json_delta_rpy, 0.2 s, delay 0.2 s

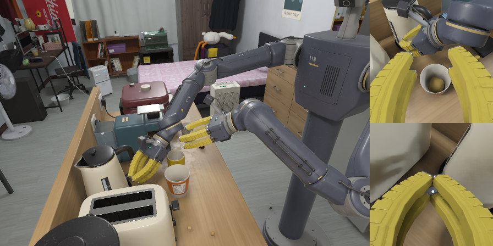R 917 -39 121, 75 29 -60, 36 -93 0, 0. L 722 10 278, 65 -60 -47, -67 -74 2, 47. Camera 975 605 723, -33 -79 -52, -91 41 -5

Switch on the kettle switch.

{"right": {"position": {"x": -20.1, "y": -7.3, "z": 27.1}, "grip": 0.42}, "left": {"position": {"x": 0.0, "y": 0.1, "z": 0.0}}}
